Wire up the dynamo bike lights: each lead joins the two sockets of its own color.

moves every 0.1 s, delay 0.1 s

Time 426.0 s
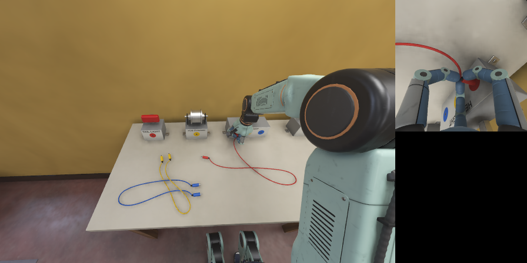C546 R554633369500598519496481598008t500489631i512506633m488505633e553524285 E498546

Ri491496494
hold
Rt500504498
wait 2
Rt500501499i494498495m506498495
Rt500496501i500501498m501501498
Rt500492501i504504499m496504499
Rt500491502i505504500m495504500
Rt500494501i505504500m495504500
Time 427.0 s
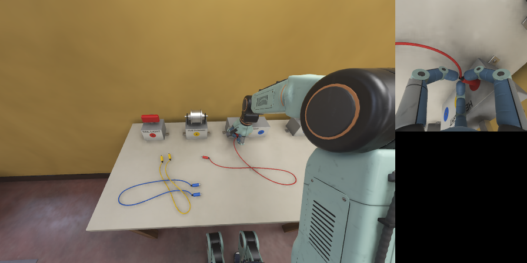C546 R554633369500598519496481598019t500482632i515509632m485508632e553524285 E498546

Rt500498500i503502500m497502500
Ri501500500
hold
R500500499
hold
R500499498
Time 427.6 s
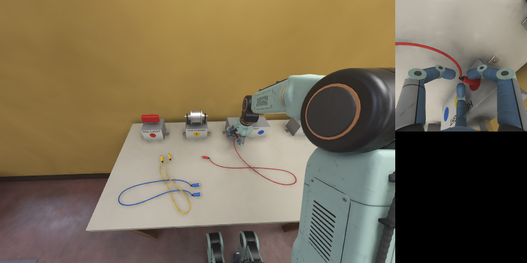C546 R554633368500598519496481598024t500480632i518510632m482510632e553524284 E498546

R500498498
hold
hold
R499490496t500496500i503502500m497502500
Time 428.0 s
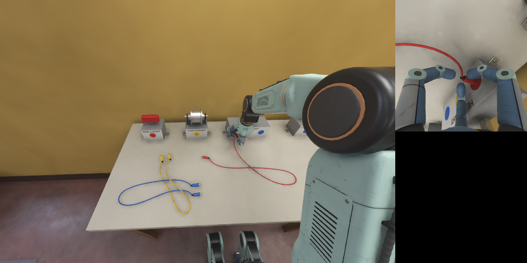C546 R554632368500598519496481598024t500480632i518510632m482510632e553523284 E498546

R496480490
R484475477
R472478466500503500500
R464484460499510499500
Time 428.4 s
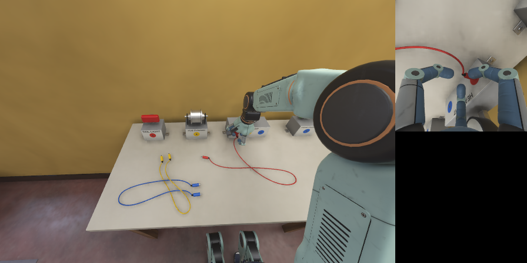C546 R550625361500598519496481598031t500476632i520512632m480512632e551516273 E498546

R462491460497519499500
R463496463496525498500
R465498466496528498500
R465499466495530498500
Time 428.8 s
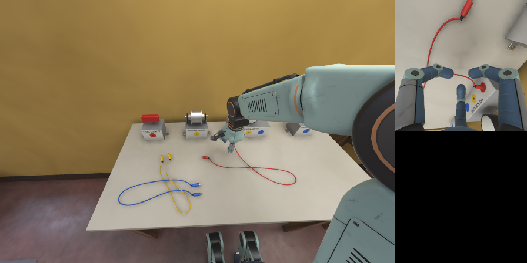C546 R534621344508599515525483595031t500476632i520512632m479512632e547512264 E498546

R466499467495530499500
R466501468495529499500
R466503467495530499500
R467505467494530500500
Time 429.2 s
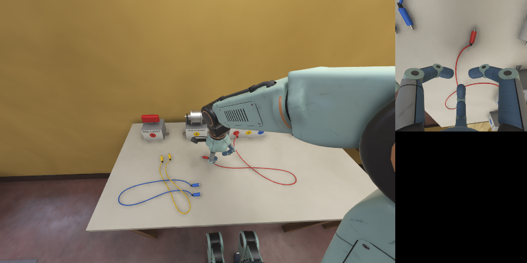C546 R518621328515599503567488573031t500476632i520512632m479512632e544512263 E498546

R467508467494530501500
R468512469495530501500
R472516472495528501500
R477519477496525502500
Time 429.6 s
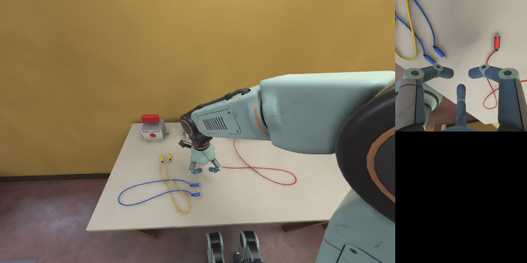C546 R506625315513599491590492543031t500476632i520512632m479512632e540514265 E498546

R482521483497522502500
R488519488498515502500
R493515492498508501500
R496509496499503501500
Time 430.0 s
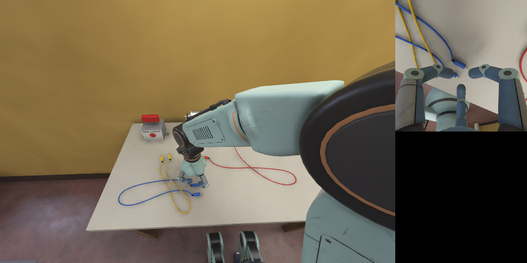C546 R499633308508598484598495517032t500476632i520512632m479512632e536516268 E498546

R497505499
hold
R500500500500500500500
hold
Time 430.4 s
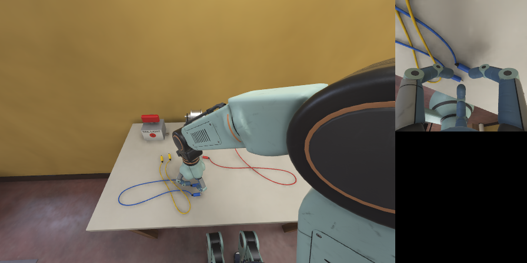C546 R498635308507598484599495515031t500476632i520512632m479512632e536516269 E498546

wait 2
R500502500
R499504500
R498505500
R498505500
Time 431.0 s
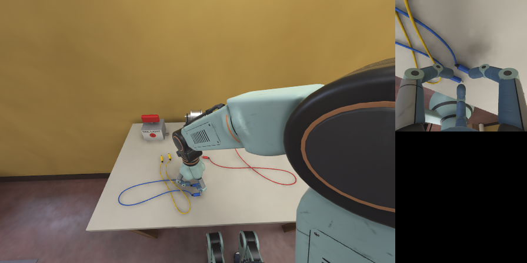C546 R497636308507598484599495515031t500476632i520512632m479512632e535517270 E498546

R498505500
R498505500
R499505500
R499506500500501499500
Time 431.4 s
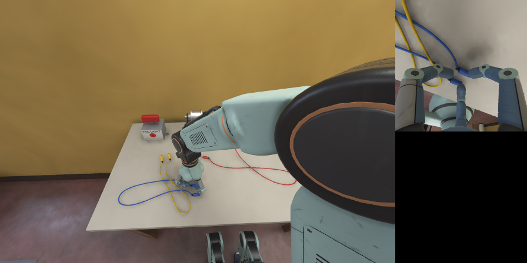C546 R496639308507598484599495515031t500476632i520512632m479512632e534518271 E498546

R500506500
R499505500
R500504500
R500505500
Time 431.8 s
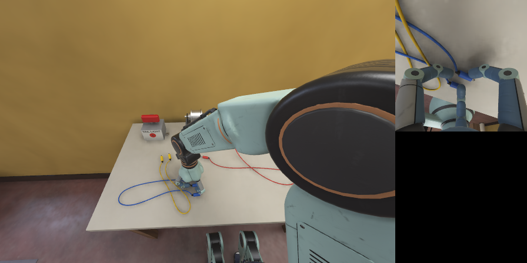C546 R496641308508598484599494514031t500476632i520512632m479512632e533519272 E498546

R500506500
R500505500
R500505500
R500505500
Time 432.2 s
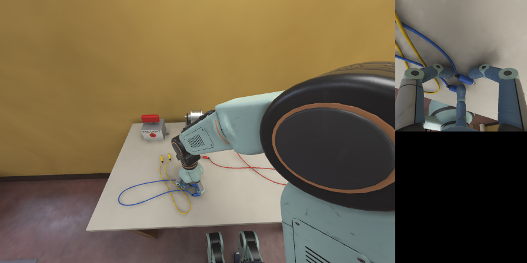C546 R496643308508598484599495514031t500476632i520512631m479512632e532519273 E498546

R500499499
Ri502501503
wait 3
Ri501500500
Rt500511500i491495500m509494500
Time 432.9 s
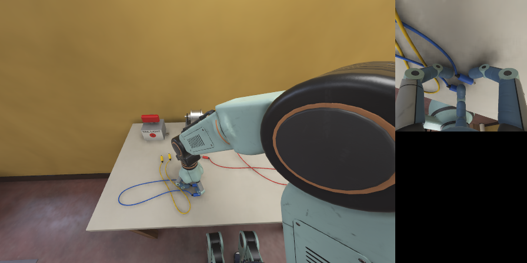C546 R496643308508598484599494514031t500477632i520512633m480512632e532519273 E498546

R500500500t500502499i497498499m502498499
Rt500501499i497498498m502498498
Rt500501499i498499498m502499498
Rm503499500
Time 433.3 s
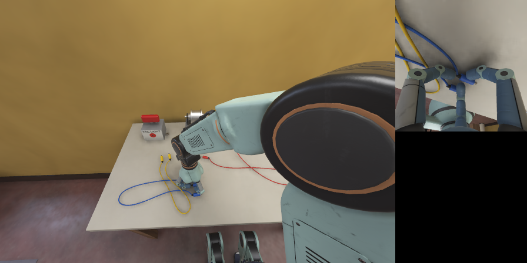C546 R496643308508598484599495514022t500480632i516509631m484509631e532519273 E498546

Rt500503501i497498502m503499502
Rt500503501m503499502
Rt500504501i497498501m503498501
Rt500499500i499499499m501499499
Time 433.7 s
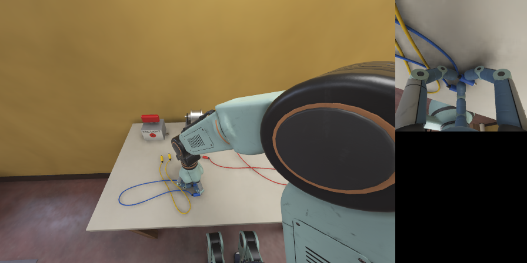C546 R496642308508598484599495514014t500485632i513507633m487508633e532519273 E498546

Rt500501499i497498498m503498498
Rt500502499i496498498
hold
R500501500
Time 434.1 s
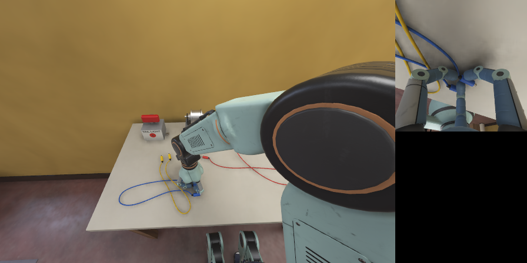C546 R496643308508598484599495514013t500485632i512507632m487507632e532519273 E498546

hold
R500501500m504499498
hold
hold
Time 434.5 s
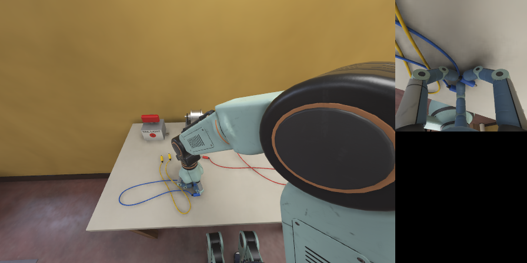C546 R496643308508598484599495514012t500486632i512506632m487507632e532519273 E498546

R500494500
R501488501500499500500
R508481503500496500500
R517476507501492500500
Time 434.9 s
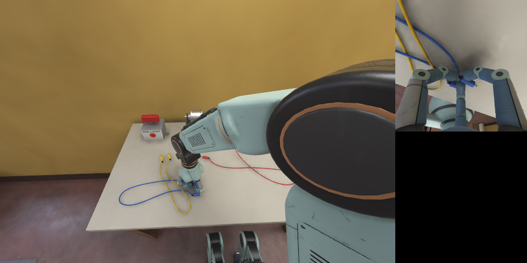C546 R498638308508598484598495517012t500486632i512506632m487507632e534517271 E498546

R528478512502487500500
R537483516502483500500
R542489518502481500500
R544492519503479500500
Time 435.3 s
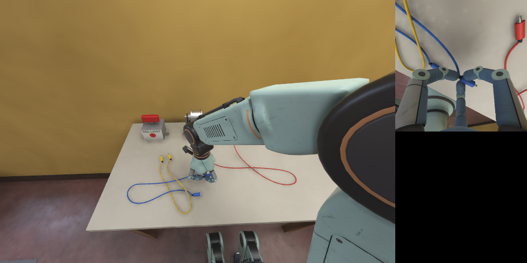C546 R513630314511599489592494539012t500486632i512506633m487507632e542513265 E498546

R546494519503479500500
R547496519503479499500
R547498520503479500500
R547499520503478500500
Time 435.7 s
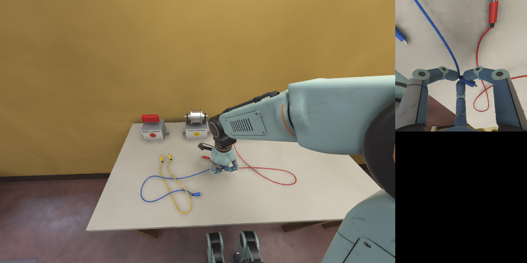C546 R533628323512599497575493566012t500486632i512506633m487507632e547512262 E498546

R548500520503478500500
R547501519503479501500
R548502520503479501500
R548503520503478501500
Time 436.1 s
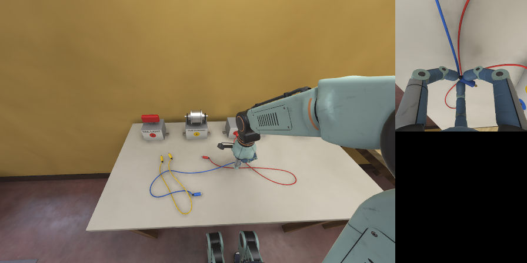C546 R553629332510599504551492586012t500486632i512506633m487507632e551512262 E498546

R548504521503478501500
R546504521502479501500
R545504523502479501500
R544505526502478501500
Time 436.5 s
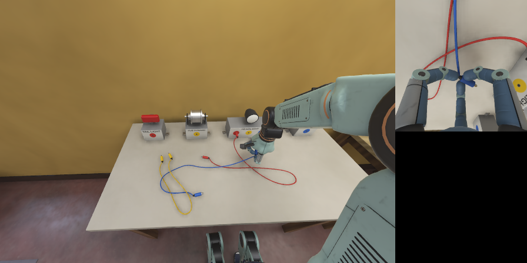C546 R574630341505599509521490597012t500486632i512506633m487507632e556515269 E498546

R540506530502479501500
R534506534502481502500
R523506536501487501500
R514506537501492500500
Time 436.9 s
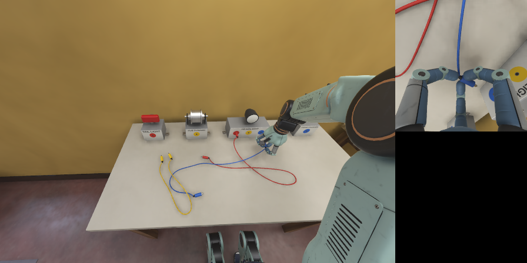C546 R588633355499599511495489599012t500486632i512506632m487507632e564522281 E498546

R505504530
R500503521
R499501512
R499501505
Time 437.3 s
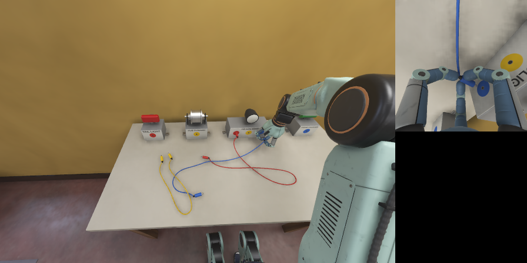C546 R589634365499599512492488599012t500486632i512506632m487507632e566528288 E498546

R500500502
hold
hold
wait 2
R499500503
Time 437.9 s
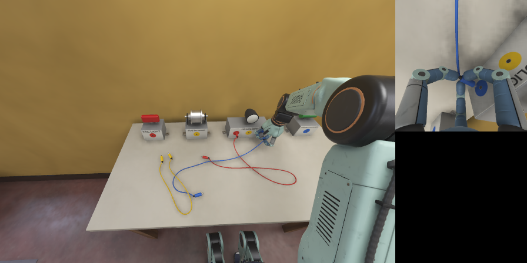C546 R589634366499599512492488599012t500486632i512506632m487507632e566528288 E498546

R499499505
R499500505
R500500505
R500500505
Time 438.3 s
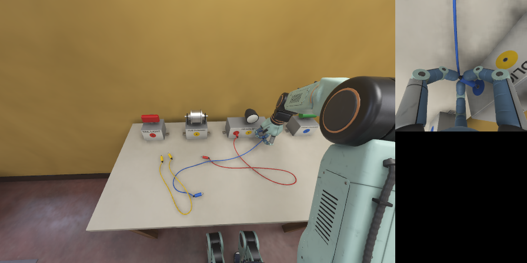C546 R589634368499599512492488599012t500486632i512506632m487507632e566529290 E498546

R500500504
hold
hold
Rt500503499i495498498m505499498
R500498500503500500500t500506496i491496494m509496494
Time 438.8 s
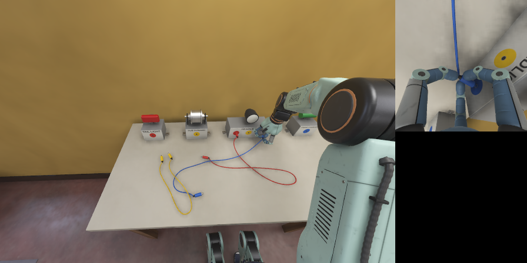C546 R589634369499599512492488599012t500485632i512506632m487506632e566529290 E498546

R500497500505500500500t500510494i486493490m514493490
R500497500505501500500t500511493i485493489m515493489
R500498501504501500500
hold
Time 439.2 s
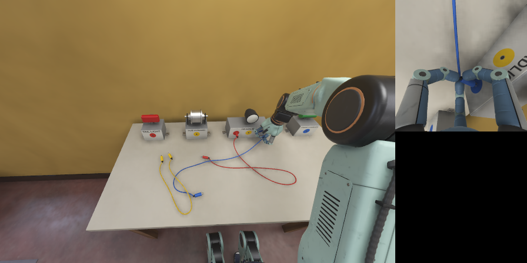C546 R589634369499598518493482598008t500489630i511504632m488503632e565527288 E498546

Rt500507496
R500499504
R500499506
R500499508i486495490m514496490
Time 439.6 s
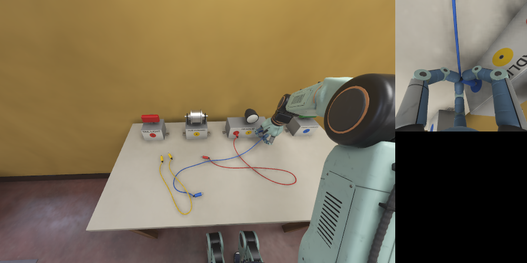C546 R589633369499598519493481598008t500488630i511504632m488502632e565527288 E498546

R500499509
R500499509
R500499510
R500499511
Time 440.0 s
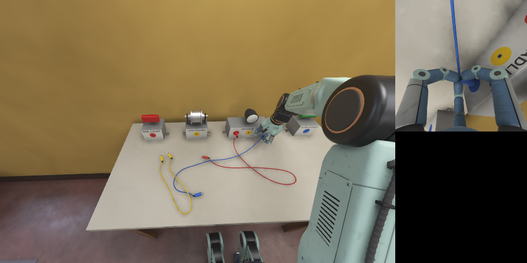C546 R589633371499598518493482598009t500487630i511502632m488500631e566528289 E498546

R500499512
R500500510t500510496i485496489m515498490
R500499511
R500499513
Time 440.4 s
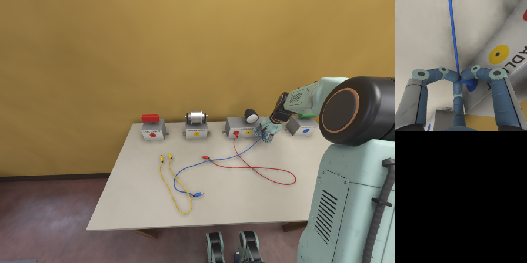C546 R589633372499598518493482598009t500486631i511501632m488499631e566529290 E498546

R500499514
R499499516
R500501502500500500500
R500501501501500500500
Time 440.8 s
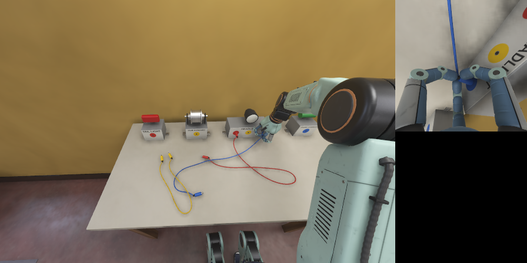C546 R589633373498598518493482598011t500484631i512499632m488498631e566529291 E498546

hold
hold
hold
hold
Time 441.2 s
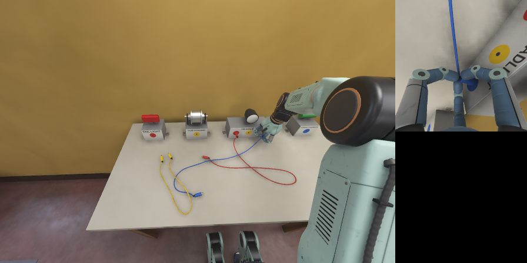C546 R589633372498598519493481598009t500486631i511502632m488500632e566529290 E498546

R499499504t500509496i487497491m513499491
R500499502t500508497i488498492m512500493
R500500500t500507497i489498493m511500493
R500500499t500506498i490498493m510500494
R500500498
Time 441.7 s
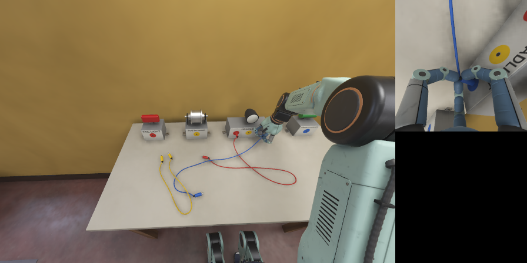C546 R589633371498598519493481598008t500488631i511503633m488502633e566528289 E498546

R500500498i490497493
R500500498
R500500498i491496494m510498494
Rt500503499i491496494
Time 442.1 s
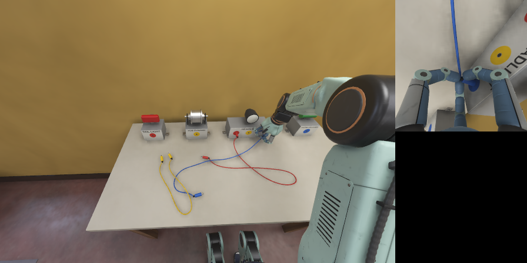C546 R589633370498598519493481598008t500490631i512506633m488504633e566528288 E498546

Rm509498495
Ri492496495
Rt500502499m508498495
hold
Rt500501500i493497496m507499496
Rt500497500i498500497m502501497
Rt500493501i503503499m497504499
Rt500491501i505504499m495505499
R500499499i506503500m495505500
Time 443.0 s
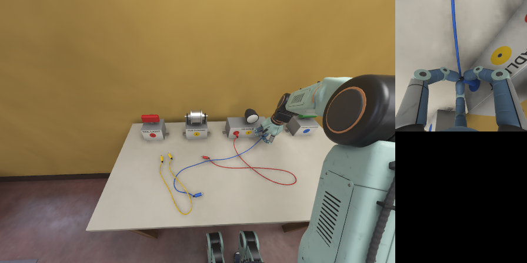C546 R589633370498598519493481598014t500485632i513508633m486507632e566527288 E498546

Ri504502500
R500500500m499501500
hold
hold
Ri499500500
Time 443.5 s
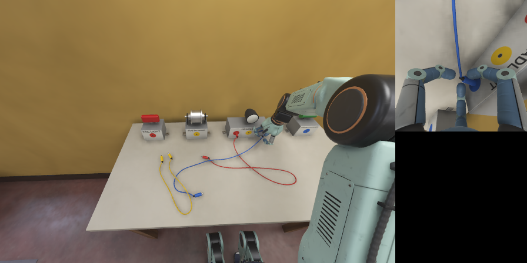C546 R589633370498598519493481598024t500480632i518510633m483510632e565527288 E498546

R500499499
R500499498
R500499498
hold
hold
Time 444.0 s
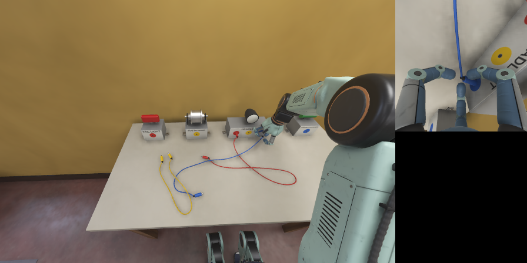C546 R589633369498598519493481598024t500480632i517510633m483510632e565527287 E498546

R499490496t500496500i504502500m497502500
R496481491
R483476480
R469478471500501500500
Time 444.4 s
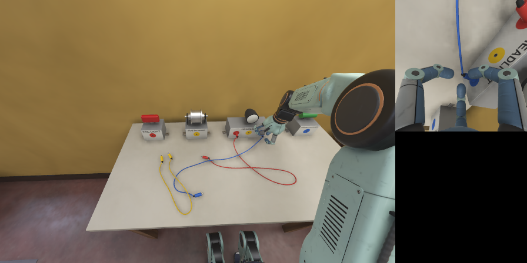C546 R586626364498598519493481598031t500476632i520512633m480512632e563522281 E498546

R460484466500505500500m499500500
R456491464499510500500
R455496465498516500500
R456498466497520501500
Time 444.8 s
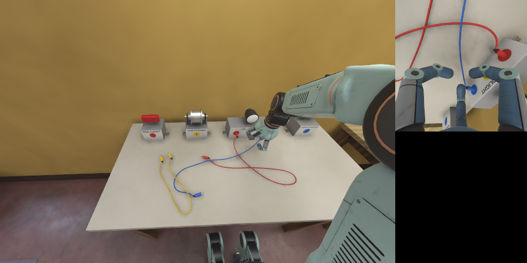C546 R568621349502598519507481598032t500476632i521512633m479512632e555513266 E498546

R457499468497521501500
R458500468497521501500
R457500468497521502500
R457500468497522502500
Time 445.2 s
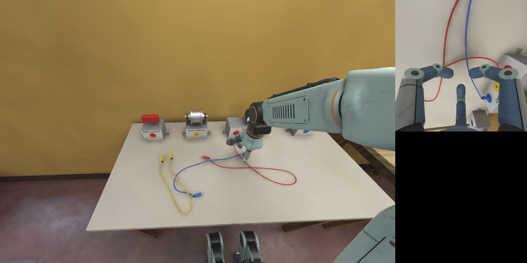C546 R549621335506599514537485592032t500476632i521512633m479512632e551509256 E498546

R458500468497522502500
R458500468497522502500
R458501468498522502500
R458503468498522502500
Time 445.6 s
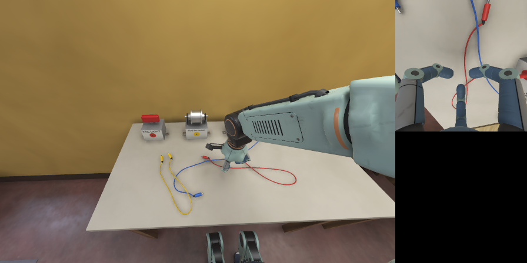C546 R531621321508599509565488575032t500476632i521512633m479512632e551508250 E498546

R458505469498522503500
R458509468498522503500
R459514470498521503500
R463518472498520503500
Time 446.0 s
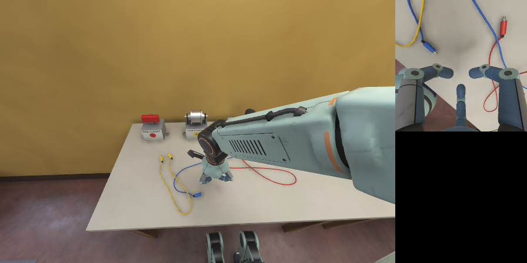C546 R513625307508600505586491551032t500476632i521512633m479512632e550508251 E498546

R469520477498518503500
R475522482498516503500
R483519487499511502500
R488515491499506501500
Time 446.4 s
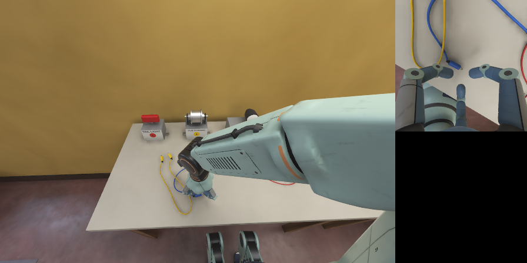C546 R502634299506600502595494530032t500476632i521512633m479512632e544510256 E498546

R493509495
R497504498
hold
hold
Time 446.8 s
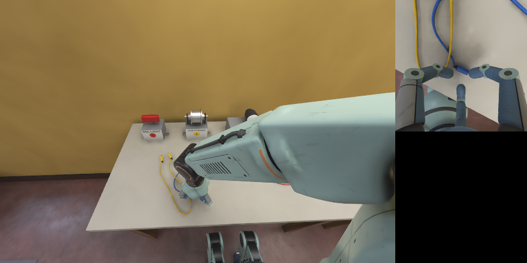C546 R500636298505600501596494529032t500476632i521512633m479512632e542511258 E498546

hold
R499501500
R498503500
R497504500
R497505500
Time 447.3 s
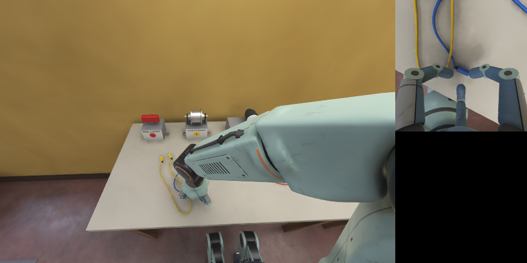C546 R500637297505600501596494529032t500476632i521512633m479512632e541511259 E498546

R498505500
R498505500
R498505500
R499504500
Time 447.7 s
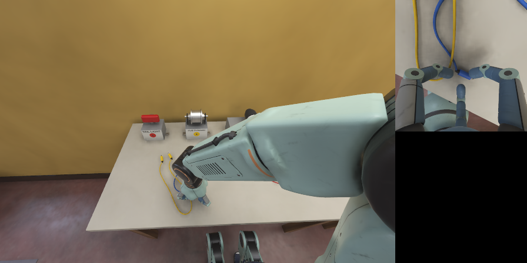C546 R499640297505600501596494529032t500476632i521512633m479512632e539512261 E498546

R499504501501500501500
R499505500
R499505500500500500500
R500505500
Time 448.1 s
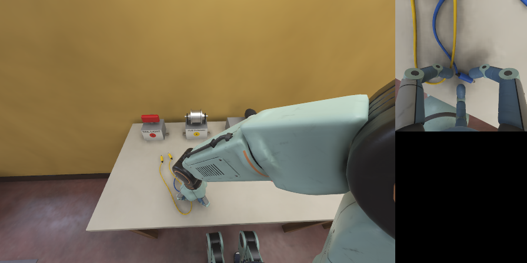C546 R498641298505600502596495529032t500476632i521512633m479512632e538512262 E498546

R500506500
R500506500
R500500500t500500501
hold
